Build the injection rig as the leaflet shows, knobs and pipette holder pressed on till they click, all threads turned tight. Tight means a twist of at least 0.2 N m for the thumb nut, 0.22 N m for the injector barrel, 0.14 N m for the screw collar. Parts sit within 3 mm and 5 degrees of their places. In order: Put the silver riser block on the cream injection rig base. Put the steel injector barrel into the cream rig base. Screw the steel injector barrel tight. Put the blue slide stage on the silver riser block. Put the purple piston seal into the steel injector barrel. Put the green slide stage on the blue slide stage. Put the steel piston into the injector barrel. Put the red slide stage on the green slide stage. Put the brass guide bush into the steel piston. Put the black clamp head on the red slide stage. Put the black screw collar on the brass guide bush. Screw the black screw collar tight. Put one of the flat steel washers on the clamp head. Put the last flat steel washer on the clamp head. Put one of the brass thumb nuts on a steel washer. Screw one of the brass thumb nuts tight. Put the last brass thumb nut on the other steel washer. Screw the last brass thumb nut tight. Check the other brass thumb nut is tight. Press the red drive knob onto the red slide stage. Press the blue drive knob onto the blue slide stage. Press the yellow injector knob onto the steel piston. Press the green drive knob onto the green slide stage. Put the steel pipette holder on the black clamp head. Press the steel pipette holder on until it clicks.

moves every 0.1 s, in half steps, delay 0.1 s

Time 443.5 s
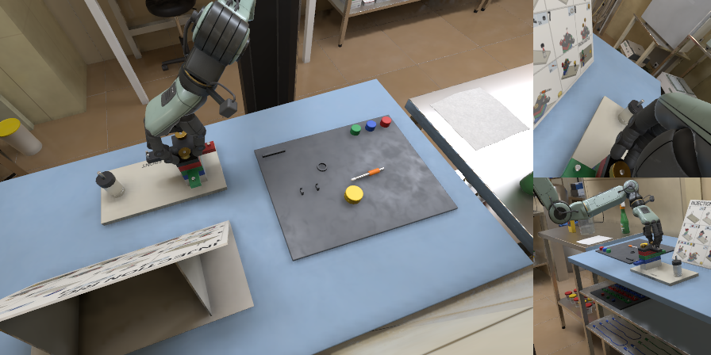C557 R453619339500600500403500477029t520532649i530580650m508580650r487549579e484574435

R501500502499472498500
R501500502499444498500
R500500504498432501500
R500500504498432501500
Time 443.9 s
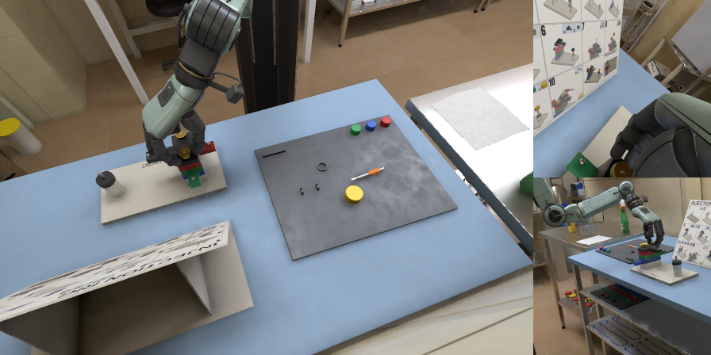C557 R453619339500600500417500445028t520532649i530580650m508580650r487549579e482576444

R499500503500434500500
R501500502499438498500
R501500502497440499500
R499500503497440499500
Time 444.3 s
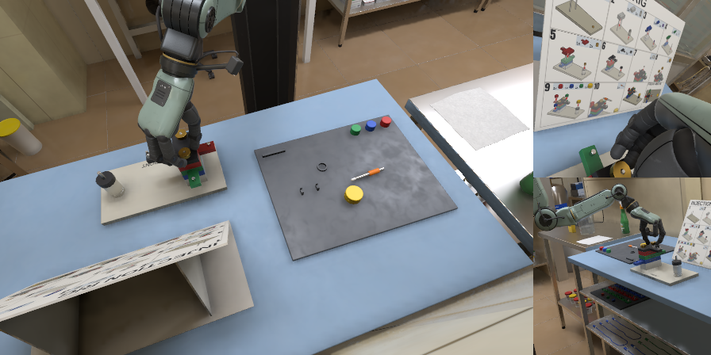C557 R453619339500600501453500412028t520532649i530580650m508580650r487549579e480578451

R497500503499442498500
R497500503500442500500
R498500501498454501500
R497500499499478498500
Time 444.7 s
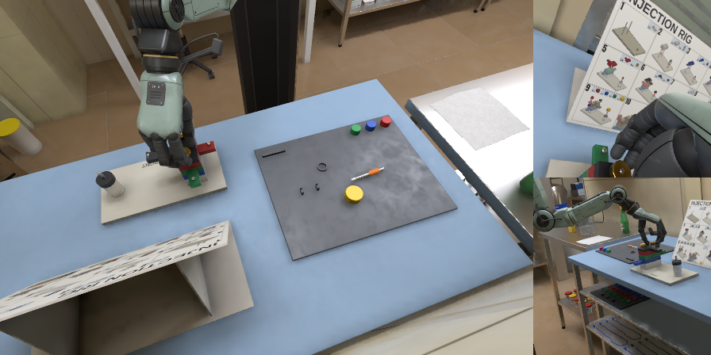C557 R453619340499600500492500400028t520532649i530580650m508580650r487549579e478578451

R496500500t499500500
hold
R500500500500500500500
hold
hold
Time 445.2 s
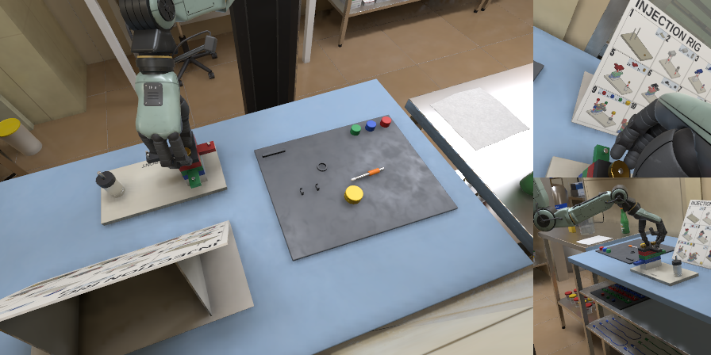C557 R453619340500600500495500400028t519532649i530580650m508580650r487549579e477578450

Rt500504500i500498500m500497500
Rt500506500i500496500m500495500
hold
Rt500505500i500496500m500495500
Rt500500499i500496500m501500500
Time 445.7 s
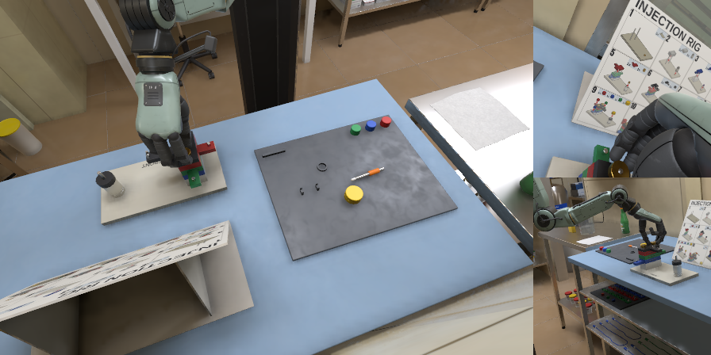C557 R453619340500600500495500400019t519537649i531575650m508575650r487549579e477578450

Rt500501500i500501500m500499500
Rt501514496i499495498m500494497r500500499
Rt503529490i498488496m499487494r500500496
Rt504535486i498484495m499484493
R500500500i498484494m499483492r500500496
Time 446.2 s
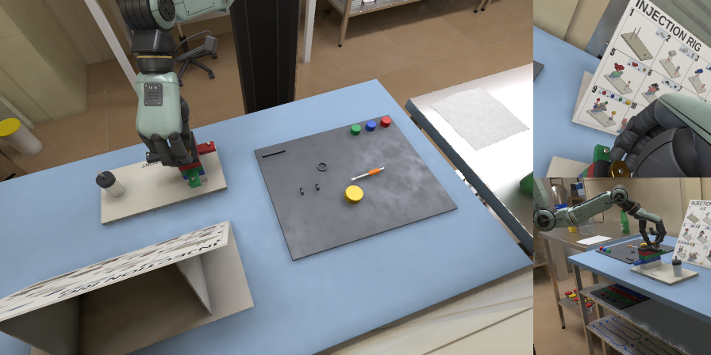C557 R453619340500600500495500400015t519540648i531574649m508574649r487549576e477578450

R500500500500512500500t505536484i497483494m499482492r500500497
R501500497500536500500t506537483m499481491r500500497
R501500497500552500500r500501497
R499500498500558500500r500501497
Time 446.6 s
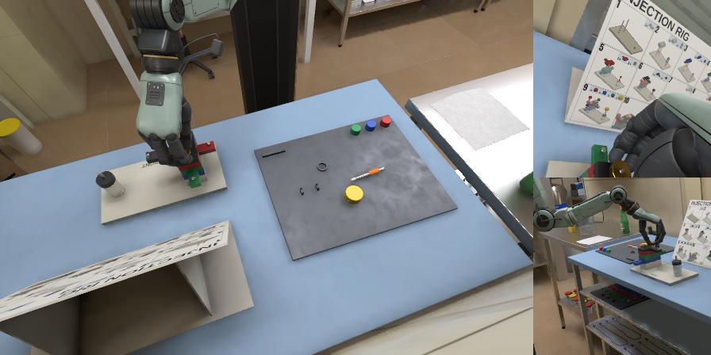C557 R453619340501600500472500404014t515540648i531572649m508575649r487549572e479578451

R499500498501560502500
R497500499501560502500t513537483r500501497
R497500499500562500500
R498500501500564500500
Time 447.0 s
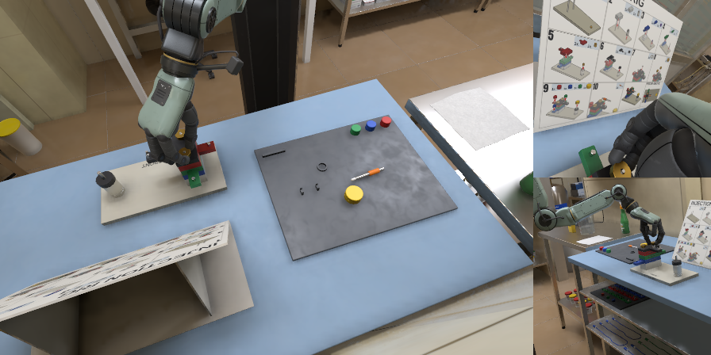C557 R453619339500600500432500427013t515541648i530571649m507576650r487550569e481578449

R497500499503568501500t513536484m499478490r499501499
R497500499503572501500
R497500499502576499500
R496498502502560499500t517535484
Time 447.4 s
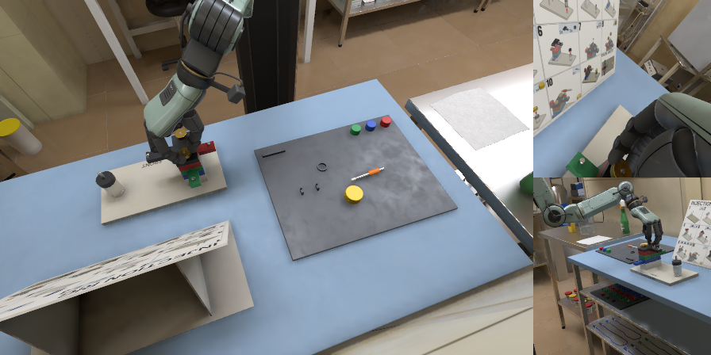C557 R453619339500600499404500472011t512542647i531570649m506575650r486551568e484574437

R496498502502528499500
R497498503502508499500
R497498503t518536484
hold
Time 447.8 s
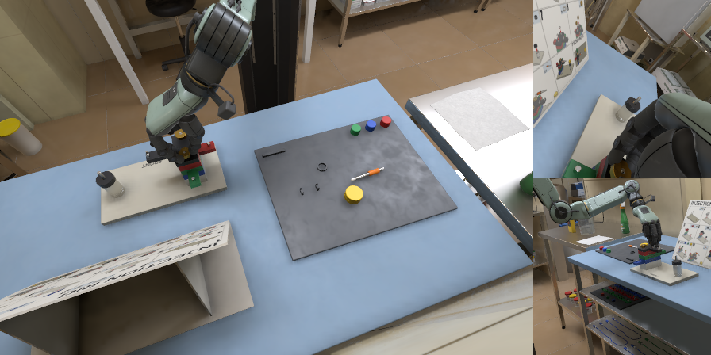C557 R453619339500600500401500484012t513542647i531570649m506575650r486551568e484573434

Rt510519494i498493498m501489496
Rt499500500i500500501m500499500
Rt500499500i500501500m499500500
Rm499501500
Rt501501499i500501499
